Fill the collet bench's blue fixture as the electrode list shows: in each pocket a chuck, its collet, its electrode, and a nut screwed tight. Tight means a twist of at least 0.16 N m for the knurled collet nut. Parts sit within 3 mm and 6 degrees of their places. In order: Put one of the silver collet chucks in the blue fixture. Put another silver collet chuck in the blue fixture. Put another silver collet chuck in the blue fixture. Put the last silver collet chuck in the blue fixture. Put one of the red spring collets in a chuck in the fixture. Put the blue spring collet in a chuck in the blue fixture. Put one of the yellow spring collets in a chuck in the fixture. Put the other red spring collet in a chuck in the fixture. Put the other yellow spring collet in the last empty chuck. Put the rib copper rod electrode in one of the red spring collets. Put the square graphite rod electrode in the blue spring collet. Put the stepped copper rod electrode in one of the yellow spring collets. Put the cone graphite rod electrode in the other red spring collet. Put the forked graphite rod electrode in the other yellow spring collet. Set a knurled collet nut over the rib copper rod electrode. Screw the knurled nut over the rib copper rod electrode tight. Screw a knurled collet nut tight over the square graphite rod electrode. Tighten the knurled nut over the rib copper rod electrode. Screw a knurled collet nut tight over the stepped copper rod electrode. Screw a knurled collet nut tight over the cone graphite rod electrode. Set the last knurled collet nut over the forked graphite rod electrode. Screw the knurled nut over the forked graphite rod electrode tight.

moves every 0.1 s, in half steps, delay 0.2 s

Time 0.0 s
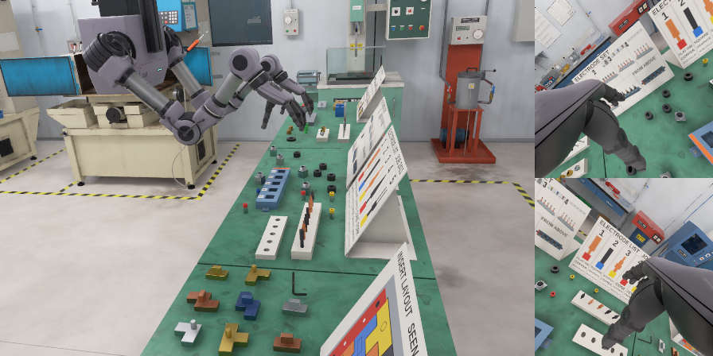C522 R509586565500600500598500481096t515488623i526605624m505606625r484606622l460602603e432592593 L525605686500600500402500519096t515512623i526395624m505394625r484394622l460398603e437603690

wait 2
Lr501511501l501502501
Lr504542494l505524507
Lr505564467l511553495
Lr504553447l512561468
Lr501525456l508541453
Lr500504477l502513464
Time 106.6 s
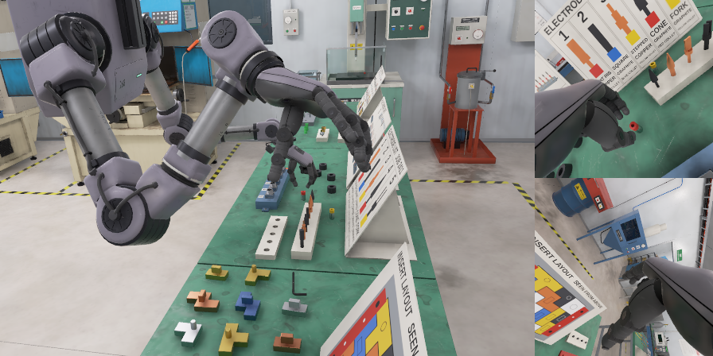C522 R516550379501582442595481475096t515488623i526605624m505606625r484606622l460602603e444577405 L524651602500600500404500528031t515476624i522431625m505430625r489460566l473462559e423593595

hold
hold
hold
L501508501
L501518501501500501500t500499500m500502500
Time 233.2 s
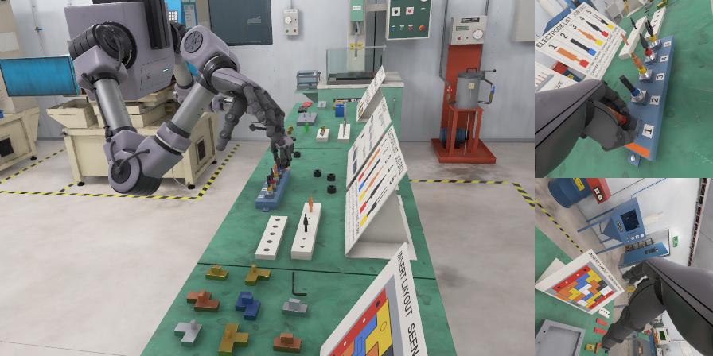C522 R491556432492582443590481460096t515488623i526605624m505606625r484606622l460602603e425583470 L506651658500600500433500574028t515473624i522430625m505431626r489460564l473462558e414583691

L501500501500536500500t501487497i500506499m500508498r500500497l500500498
L503500503501572499500t501489498m500507498r500500497l500500498
L501500501500588500500t501487497m500508498l500500498
L501498501500564500500t501486496i499508498m500509497r500499497
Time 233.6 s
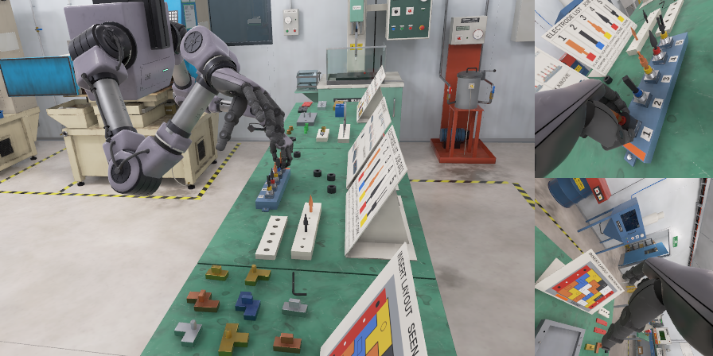C522 R491556432492582443589481460096t515488623i526605624m505606625r484606622l460602603e425583470 L506651658500600501446500584026t516472624i522431625m505432625r489459561l473462555e417583692

L500498500497526500500t501485496r500499497l500499498
Ll500499498
L501500501500500500500t500490497i500505499m500506498r500499498l500499498
Lr500499499l500499498
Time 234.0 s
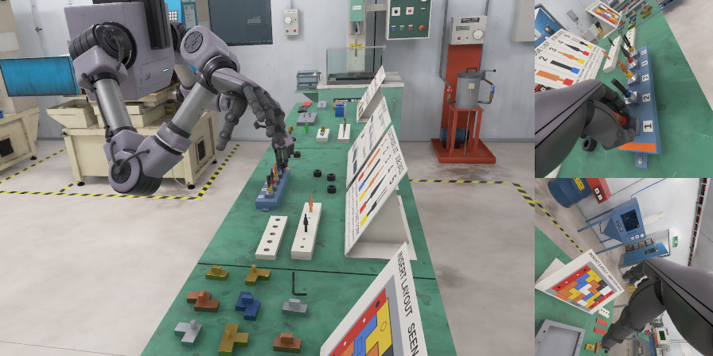C522 R491556432492582443590481460096t515488623i526605624m505606625r484606622l460602603e425583470 L506651658500600500472501596025t516472624i522432625m505432626r488458557l473461553e424584690

hold
Lt500492498i500504499m500505498
L500500500500498500500t500497500i500501500m500502500l500500501
L500500500500490500500t500501500i500499500m500499500l500501501
L500500500501454501500
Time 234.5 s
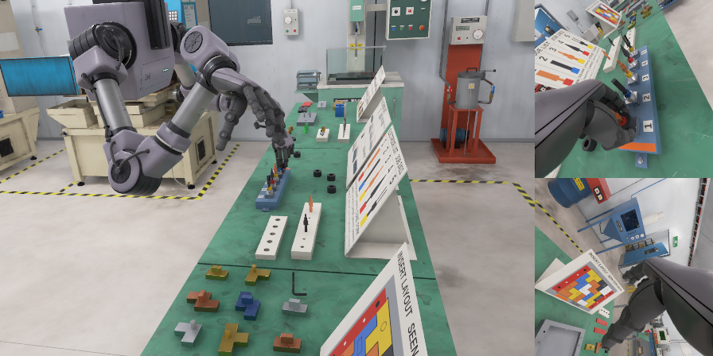C522 R491556432492582443590481460096t515488623i526605624m505606625r484606622l460602603e425583470 L506651658501600500471500596026t516473624i522431625m505432626r488457556l472460551e424584690

L500502500501414501500t500501500i500499500m500499500
L497502500500396500500i500499500m500499500
L497500497499390499500t500503500i500497500m500497500
L500498497500390497500t500504500i500497500m500496500
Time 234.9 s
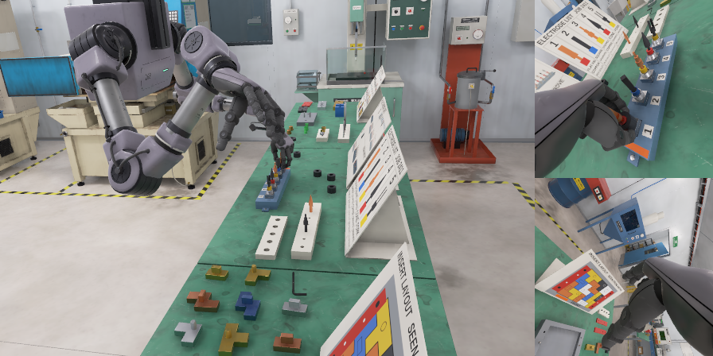C522 R491556432492582443590481460096t515488623i526605624m505606625r484606622l460602603e425583470 L506651658499600501427499568030t516474624i523429626m505430626r488457556l473461552e413584690

L501500496503392497500
L500500497501390499500t500503500i500499500r500501503l500500502
L500500497501394499500t499498500i500502500m500503499r500503510l500501508
L501500499503412500500t499495500i499505500m500506499
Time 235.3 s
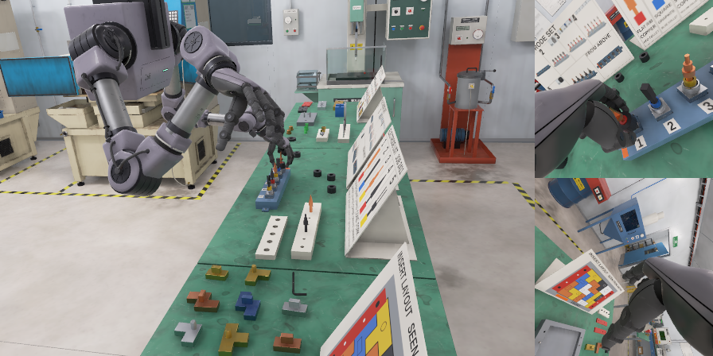C522 R491556432492582443590481460096t515488623i526605624m505606625r484606622l460602603e425583470 L506651658499600499400499494037t516478624i523426626m505426626r488458556l473461552e401597669

L501500496503436500500t500496500i499505500
L501500499503466500500t500496500i499506500m500505500
Lt500497500i499506500m500505500
L499502501501502501500i500503499m500502499
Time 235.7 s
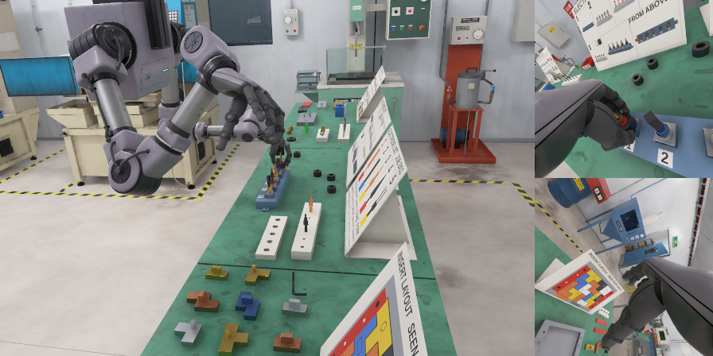C522 R491556432492582443589481460096t515488623i526605624m505606625r484606622l460602603e425583470 L506651657500600500414500448029t515474624i522431626m505431625r489460566l473462560e403603652

L497502500500504500500t501487497i500507498m500505498r500499498l500500498
L497502500t502477492i499510496m500509496r500500497
Lt503475491i499512496m500510496l500500497
Lt503476492i499514496m500512496r500500497
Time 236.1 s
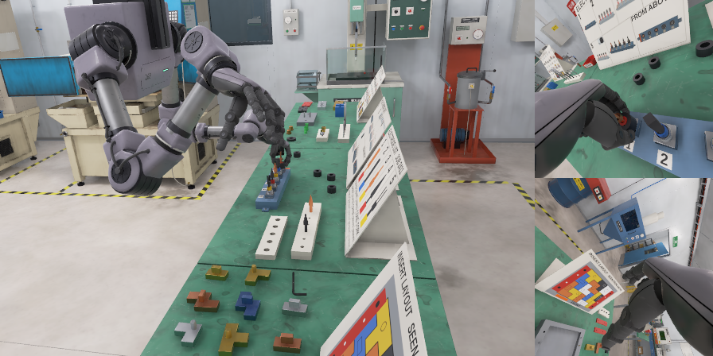C522 R491556432492582443589481460096t515488623i526605624m505606625r484606622l460602603e425583470 L506651658500600500414500449025t515472624i522432625m505433625r489460564l473462558e403603652

Li499515496r500500497l500500498
L500500500500504500500l500500498
L500502500500522500500r500500497l500500498
L500502500500540500500
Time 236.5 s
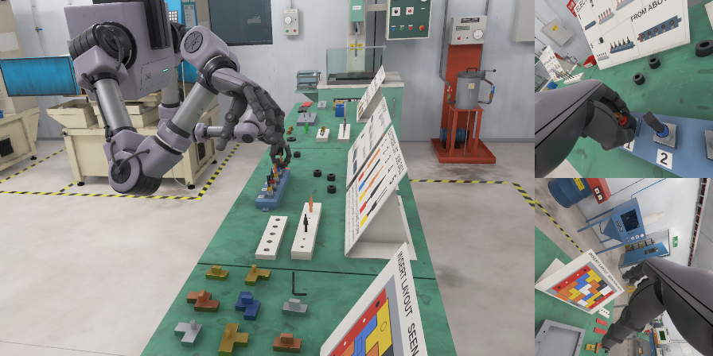C522 R491556432492582443589481460096t515488623i526605624m505606625r484606622l460602603e425583470 L506651658500600500413500450024t515472624i522432625m505433625r489460561l473462556e403603652

L499502501500548500500r500499497l500499498
L499502501500548500500
L499500501500550500500
L499500501500546500500r500499499l500499498
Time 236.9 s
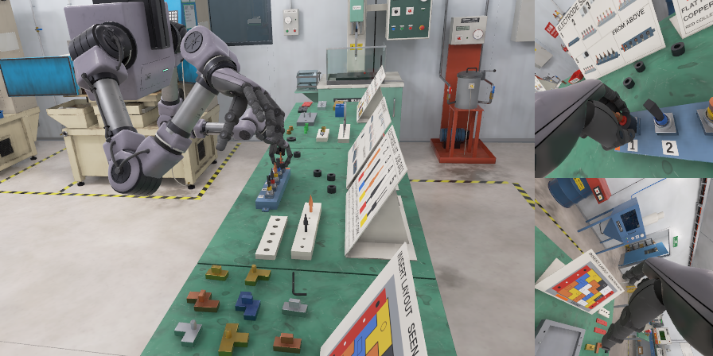C522 R491556432492582443589481460096t515488623i526605624m505606625r484606622l460602603e425583470 L506651658500600501402500481024t515472624i522432625m505434625r488459558l473461554e401599663

L499502501500530500500
hold
Lt501476492r500499499l500499499
hold
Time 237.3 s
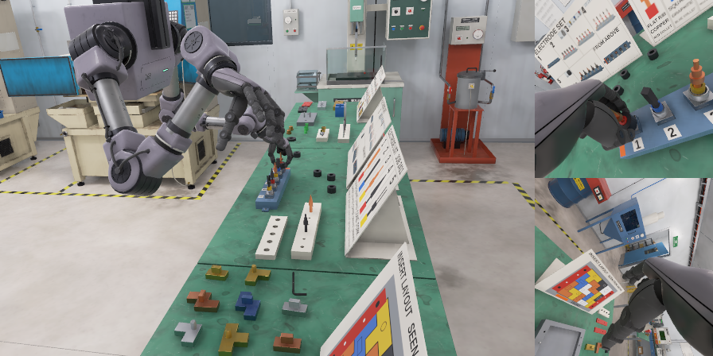C522 R491556432492582443589481460096t515488623i526605624m505606625r484606622l460602603e425583470 L506651658500600501400500503024t516472624i522432625m505434625r488458557l472460552e401596671

L500500500499504501500
L500500500499522501500
L499502501500540500500
L499502501500546500500
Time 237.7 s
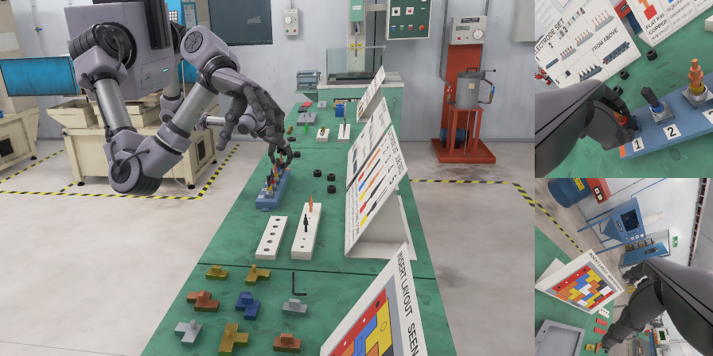C522 R491556432492582443589481460096t515488623i526605624m505606625r484606622l460602603e425583470 L506651658500600500401500510024t515472624i522432625m505434625r488457556l472460551e402595673

L499500501500550500500
L499500501500550500500
L499502501499548501500
L499500501499530501500
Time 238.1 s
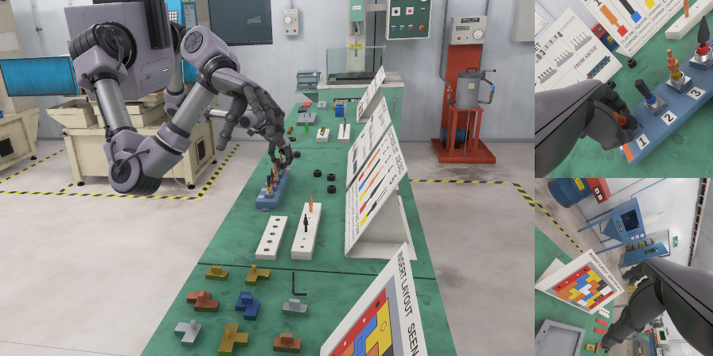C522 R491556432492582443589481460096t515488623i526605624m505606625r484606622l460602603e425583470 L506651658501600501410500544024t515472624i522432625m505434625r488457556l472460551e406589684

hold
hold
hold
L500502500500522500500
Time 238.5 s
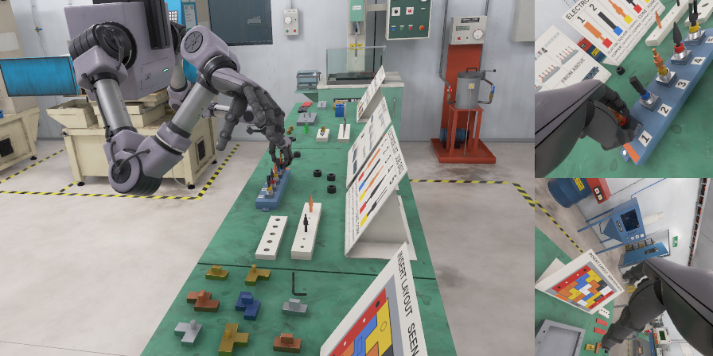C522 R491556432492582443589481460096t515488623i526605624m505606625r484606622l460602603e425583470 L506651658500600500417500555024t514472624i522432625m505433625r488457556l472460551e409586687

L499502501500542500500
L500500503500548500500
L499500501500550500500
L499500501500552500500
